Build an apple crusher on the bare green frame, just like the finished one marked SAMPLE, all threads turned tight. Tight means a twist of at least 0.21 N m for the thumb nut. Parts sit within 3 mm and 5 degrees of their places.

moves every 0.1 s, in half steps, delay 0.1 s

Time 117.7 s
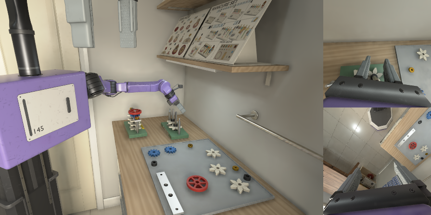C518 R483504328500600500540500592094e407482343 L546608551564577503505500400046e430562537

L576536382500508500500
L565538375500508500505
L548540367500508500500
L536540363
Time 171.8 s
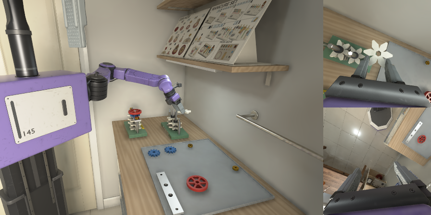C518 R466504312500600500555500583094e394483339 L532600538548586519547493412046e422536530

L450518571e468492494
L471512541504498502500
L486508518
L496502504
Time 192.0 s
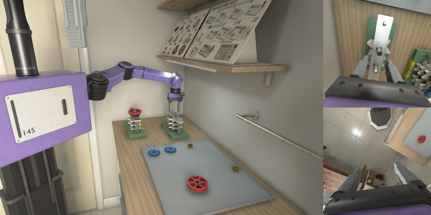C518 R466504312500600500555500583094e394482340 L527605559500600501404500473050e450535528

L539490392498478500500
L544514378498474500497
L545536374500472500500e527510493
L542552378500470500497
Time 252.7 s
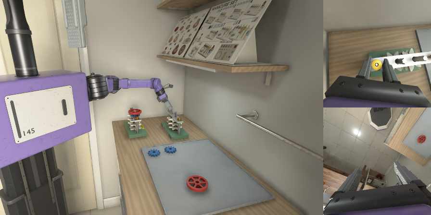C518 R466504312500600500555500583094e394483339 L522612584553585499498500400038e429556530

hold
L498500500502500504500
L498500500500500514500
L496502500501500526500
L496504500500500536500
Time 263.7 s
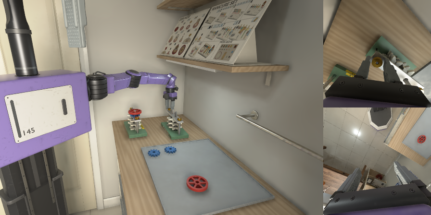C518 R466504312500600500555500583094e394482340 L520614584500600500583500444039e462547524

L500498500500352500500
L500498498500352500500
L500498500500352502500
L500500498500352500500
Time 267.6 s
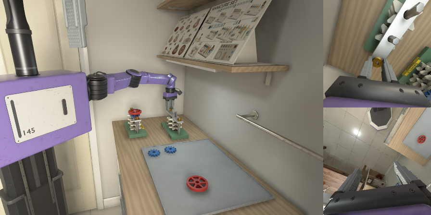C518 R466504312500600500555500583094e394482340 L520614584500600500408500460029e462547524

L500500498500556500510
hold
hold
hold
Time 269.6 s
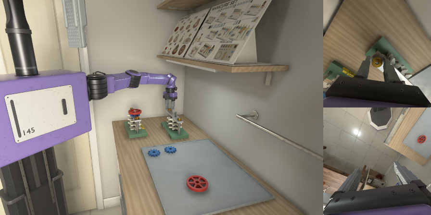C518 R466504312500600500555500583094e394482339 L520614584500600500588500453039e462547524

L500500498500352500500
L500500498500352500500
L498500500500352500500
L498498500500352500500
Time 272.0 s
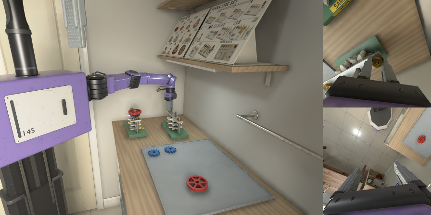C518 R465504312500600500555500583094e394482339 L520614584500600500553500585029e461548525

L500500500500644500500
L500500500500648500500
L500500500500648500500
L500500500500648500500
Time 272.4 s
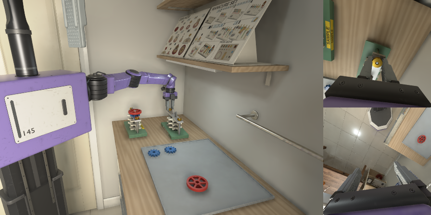C518 R466504312500600500555500583094e394482339 L520614584500600500598500521029e462547524

L500500500500648500500
L500500500500648500500
L500500500500650500500
L500500500500650500500
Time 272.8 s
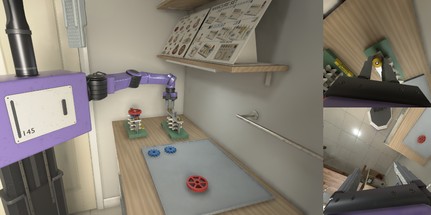C518 R465504312500600500555500583094e394482339 L520614584500600500581500441029e463548524

L500500500500648500500
L500500500500648500500
L500500500500648498500
L500500500500648498500
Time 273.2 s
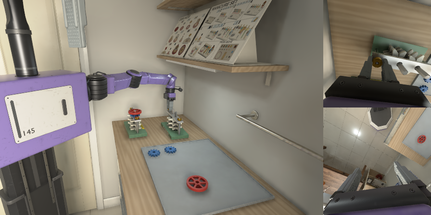C518 R465504312500600500555500583094e394482339 L520614584500600500510500401029e463548524

L500500500500648498500
L500500500500648500500e500492500
L500500498500648500500
L500500498502648500500
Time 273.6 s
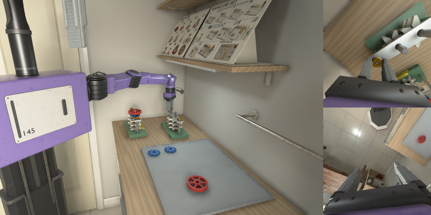C518 R466504312500600500555500583094e394482339 L520614584500600500433500426029e462547524

L500500498500642500500
L500500500500602500500
L500500500500558500510
L500500500500520500509
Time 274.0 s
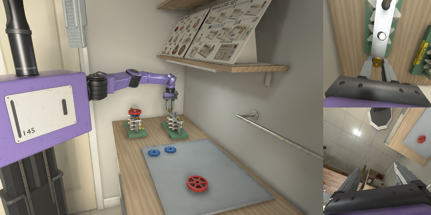C518 R465504312500600500555500583094e394482339 L520614584500600500401500488029e462547524

hold
hold
L498498500500492500500
L498498500500454500500
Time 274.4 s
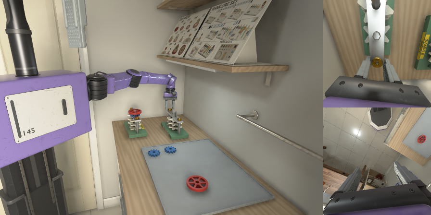C518 R466504312500600500555500583094e394482339 L520614584500600500400500493038e462547524

L498498500500408500500
L500500498500372500500
L500500498500356500500
L500500500500352500500
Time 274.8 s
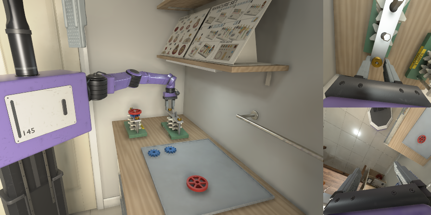C518 R466504312500600500555500583094e394482339 L520614584500600500415500447038e462547524

L500500500500352500500
L500500500500352500500e502498502
L500500500500352500500
L500500500500352500500
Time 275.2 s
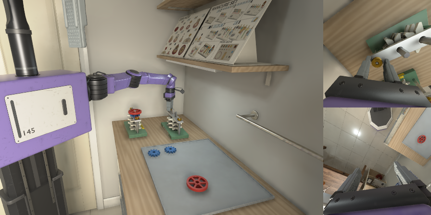C518 R466504312500600500555500583094e394482339 L520614584500600500483500401038e462547524

L500498500500352500500
L500498500500352500500
L500498500500352500500
L500500500500352500500
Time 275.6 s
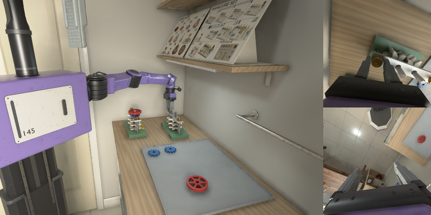C518 R466504312500600500555500583094e394483339 L520614584500600500562500421038e462548524

L500500500500352500500
L500500500500352500500e498496502
L500500500500352502500
L498500498500352502500
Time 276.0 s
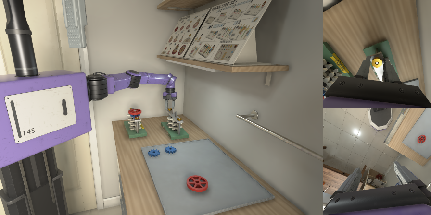C518 R466504312500600500555500583094e394483339 L520614584500600500600500493038e462548524

L500500498500352500500
L498500500500350500500
L500498500500358500500
L500498500500398500500
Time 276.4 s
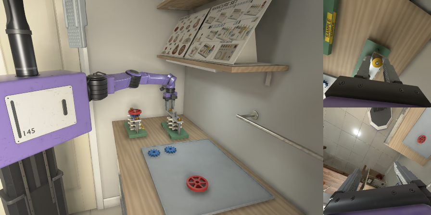C518 R466504312500600500555500583094e394483339 L520614584500600500572500570038e462548524

L500500498500444500500
hold
L500500500500496500486
hold
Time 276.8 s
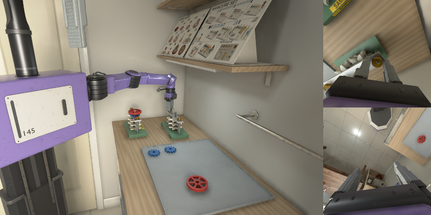C518 R466504312500600500555500583094e394483339 L520614584500600500544500590037e461548525

L498498500
hold
L498498500500500500493
L498498500500500500504
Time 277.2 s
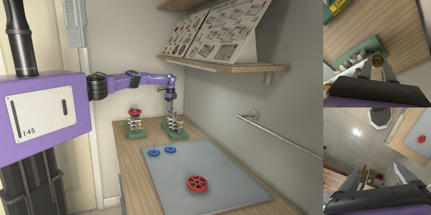C518 R466504312500600500555500583094e394483339 L520614584500600500544500590029e461548525

hold
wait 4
L498498500500546500500
L498498500500594500500
L498498500500632500500
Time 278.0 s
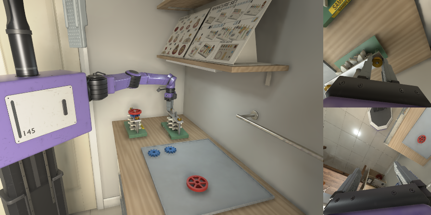C518 R466504312500600500555500583094e394483339 L520614584500600500560500580029e461548525

L498498500500644500500
L500498500500646500500
L500498500500648500500e504492498
L500498500502650500500
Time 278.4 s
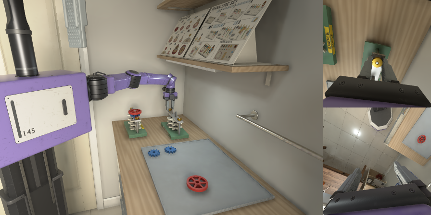C518 R466504312500600500555500583094e394483339 L520614584500600499599500511029e462548524

L500498500502650500500
L500498500500648500500
L500498500500648500500
L500498500500648500500
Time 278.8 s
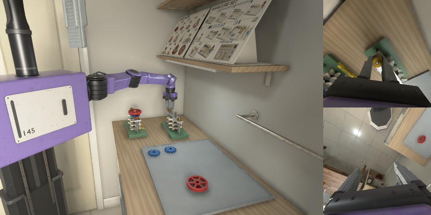C518 R466504312500600500555500583094e394482339 L520614584499600500574500433029e462547524

L500498500500648498500
L500498500500648498500
L500498500500648498500
L500498500500650500500
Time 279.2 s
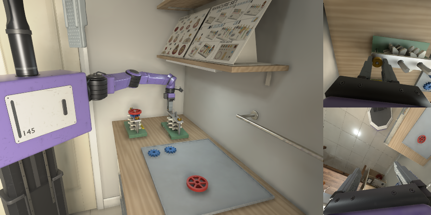C518 R466504312500600500555500583094e394482339 L520614584500600500500500400029e461547525

L500498500500650500500
L500498498500648500500
L500498498500648500500
L500498498500648500500
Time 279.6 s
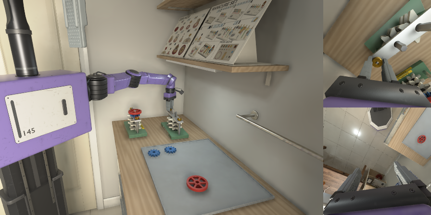C518 R466504312500600500555500583094e394482339 L520614584500600500426500433029e462547525

L500498498500642500500e506496499
Re500500500 L500498498500602500500
L500498498500556500510
L500498498500520500509
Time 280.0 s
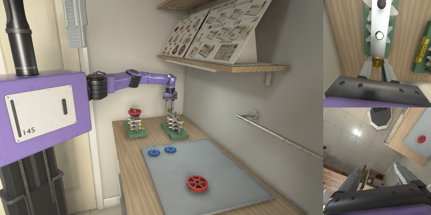C518 R466504312500600500555500583094e394482340 L520614584500600500400500491038e462547524

hold
hold
L500500500500492500500
L500500500500452500500
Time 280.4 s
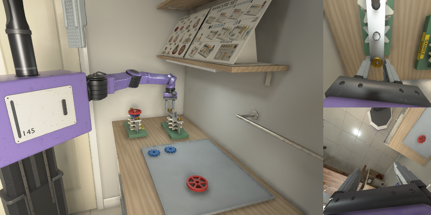C518 R466504312500600500555500583094e394482339 L520614584500600500400500493038e462547524

L500500500500408500500
L498500500500372500500e502496502
L498500500500358500500
L498500500500352500500
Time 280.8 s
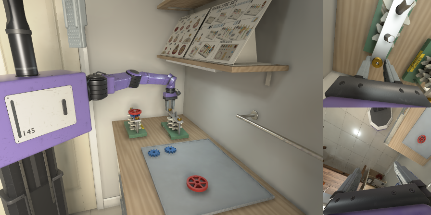C518 R466504312500600500555500583094e394482340 L520614584500600500421500438038e462547524

L500500500500352500500
L500500500500352500500
L500498500500352500500
L500498500500352500500
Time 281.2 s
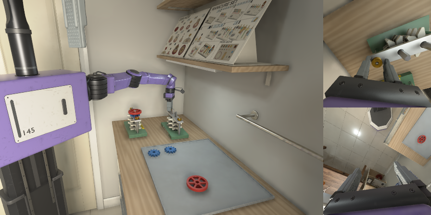C518 R466504312500600500555500583094e393482340 L520614584500600500493500400038e462548524

L500498500500352500500
L500500500500352500500
L500500500500352500500e498496502
L500500500500352500500
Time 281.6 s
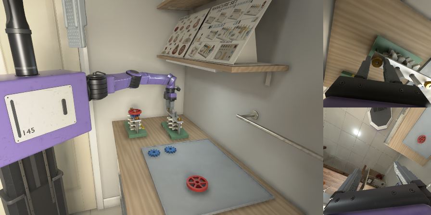C518 R466504312500600500555500583094e393482340 L520614584500600500569500428038e462548524

L498500500500352500500
L500498498500352500500
L500500500500350500500
L500500500500352500500
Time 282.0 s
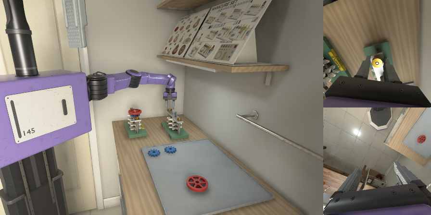C518 R466504312500600500555500583094e394482339 L520614584500600500600500504038e462548524

L500500500500352502500
L500500498500352502500
L500498498500358500500
L498498500500398500500
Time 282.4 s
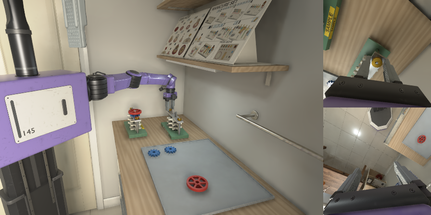C518 R466504312500600500555500583094e394482339 L520614584500600500565500576038e462548524

L498498500500444500500
hold
L500500498500496500486
hold
